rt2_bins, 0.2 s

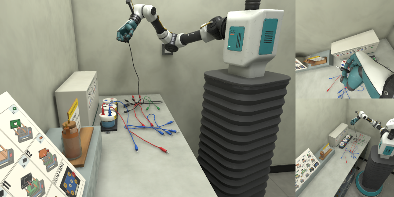R 486 -349 436, 22 79 -57, 73 -53 -44, 0, tips 18 36 106, 19 55 109, 7 45 62, -10 43 55, -22 42 50. Base. Camera 896 735 512, -42 -85 -33, -90 45 0

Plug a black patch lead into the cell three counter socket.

0 133 126 164 159 127 118 255 129 132 125 129 125 125 128 128 128 128 128 128 128 128 128 128 128 128
